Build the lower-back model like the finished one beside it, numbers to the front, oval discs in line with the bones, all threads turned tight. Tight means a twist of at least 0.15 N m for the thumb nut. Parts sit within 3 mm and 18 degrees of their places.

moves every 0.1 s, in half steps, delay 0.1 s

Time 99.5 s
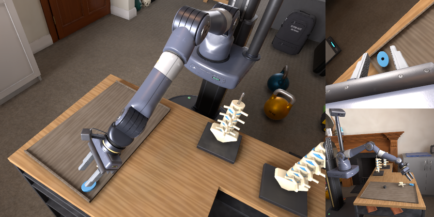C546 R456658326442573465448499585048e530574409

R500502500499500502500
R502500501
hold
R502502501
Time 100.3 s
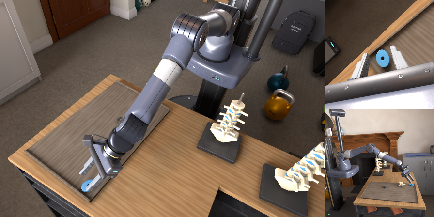C546 R456666326441573465448499585048e530580408

R502534501
R502518501
R501506503
hold
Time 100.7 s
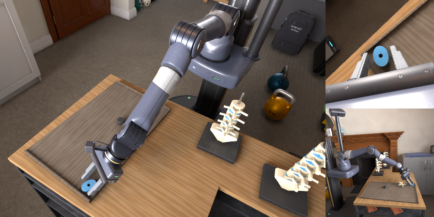C546 R456671326441573465448499585048e529584407

R499498502
hold
R499498502500500500460
R501498503499500502460
R501498503499500502460
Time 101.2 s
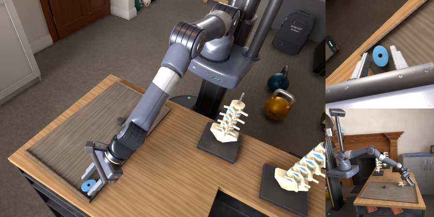C546 R456671326441573465448499585041e529584407

R502498501500500500463
hold
hold
R499494502
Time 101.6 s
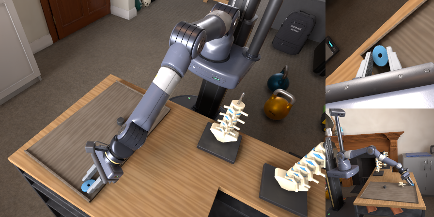C546 R456672326441573465448499585033e529584407

R501470503
R511444505
R537428510500504500500
R565422516500508500500
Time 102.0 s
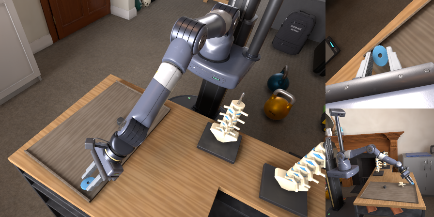C546 R458664326441572465448499585033e532574408

R587426521500516500500
R598434526500522500500
R605440529500528500500
R609442530501530498500
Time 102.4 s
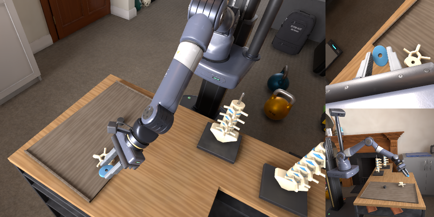C546 R477648331437572472459500591033e545555409

R608446532501530498500
R611448536500532500500
R610450538502532501500
R609448541503532499500
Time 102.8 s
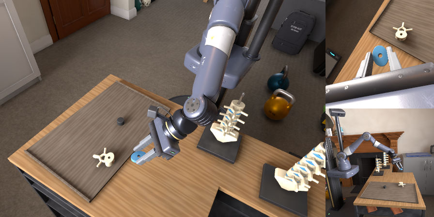C546 R501637337432572486481501598033e560544412

R606448547501532498500
R606448551500532500500
R607446554500532500500
R604448557500532500500
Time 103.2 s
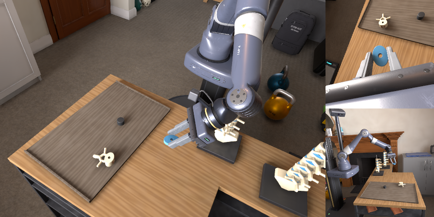C546 R524626347431572502503501600033e573536416

R602448562501532498500
R600448566501532498500
R598448569501530498500
R598450571500530500500
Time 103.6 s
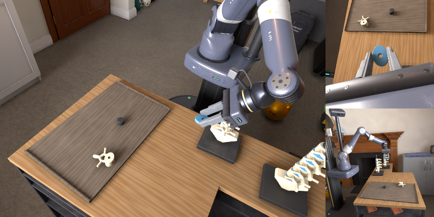C546 R546615360433572517526502597033e582529424

R599452572500528500500
R598456569503522499500
R587468560503514499500
R574482550501508498500
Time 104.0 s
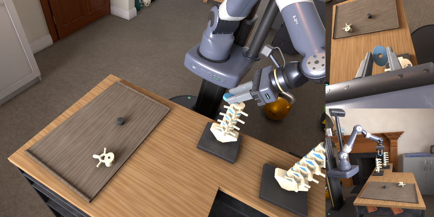C546 R567605374437572528542502591033e589524432

R545498533
R518508514
R503510503
hold
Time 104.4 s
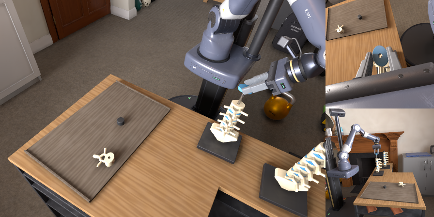C546 R575605380438573529544501590033e591523434

hold
hold
R499504502
R498510504
R498514504
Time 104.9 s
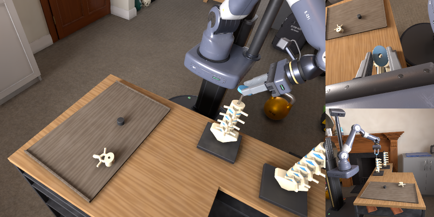C546 R575606380438573530544501590033e591523433

R499518502
R500526500
R499534502
R499536502
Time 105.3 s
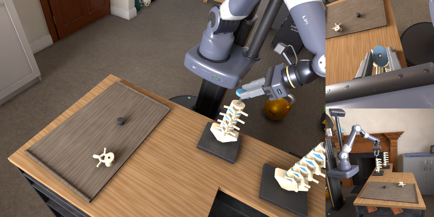C546 R575611380438573530544501590033e592525431

R499532502
R499526502
R497518501
R497510501
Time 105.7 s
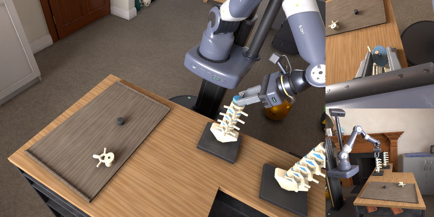C546 R575618380438573530544501590033e593527428

R499504502
R499502502
hold
hold
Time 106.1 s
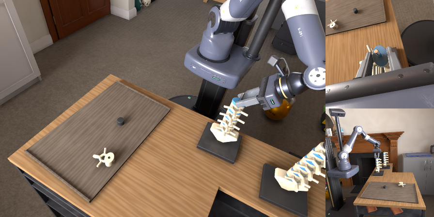C546 R575619379438573529544501590033e593527428

hold
R499498502500500500515
hold
hold
hold
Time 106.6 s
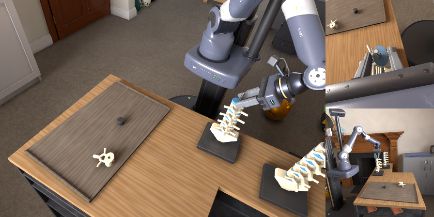C546 R575619379438573530544501590046e593527428

hold
hold
R499482502
R499452502
R489436500
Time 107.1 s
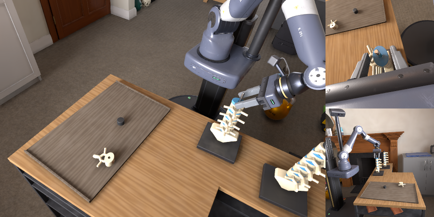C546 R575617379438573530544501590048e592526430

R472440494
R445462487501500498508
R413488479501498498500
R394512473499494497500
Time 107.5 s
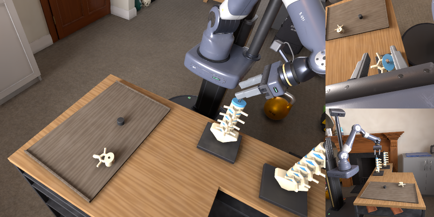C546 R566606377439573530544500590053e586523432

R388528471497492497500
R388538471498490495500
R389546469496490494500
R391550470496490494500
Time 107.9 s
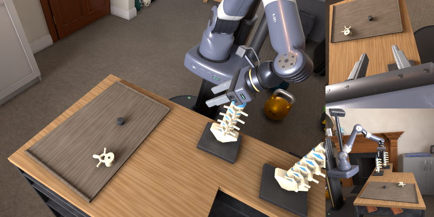C546 R542613371440576526539500592056e576526427

R393554470496490494500
R393556470496490494500
R393556470496488494500
R395556471496488494500
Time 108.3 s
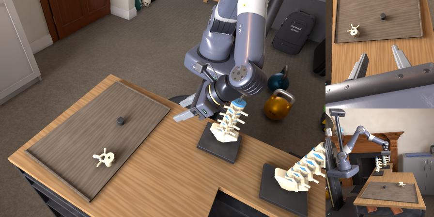C546 R519624364442579520532500595056e564533421

R395558471496490494500
R397560472496490494500
R399560471498490495500
R397562472498490495500
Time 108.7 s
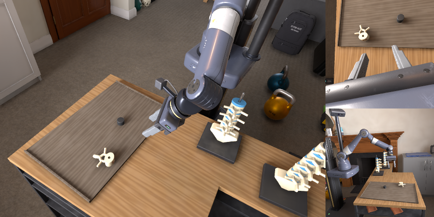C546 R496637358445582515525500597056e551544414

R399562471498490495500
R403564473498492495500
R415564476
R437554483498498499500
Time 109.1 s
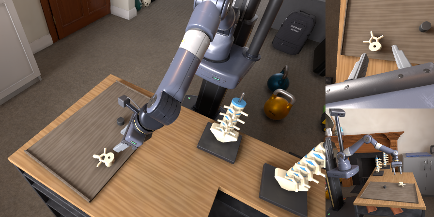C546 R475650352447584512520499598056e538561409

R470538493
R492520499497498501500
hold
hold
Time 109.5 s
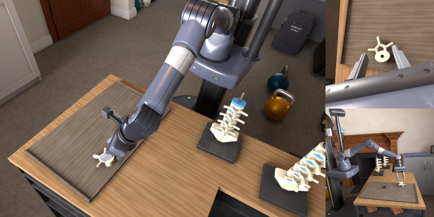C546 R468658350447584510519500598056e536567408

hold
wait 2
R502498501
hold
R502498501
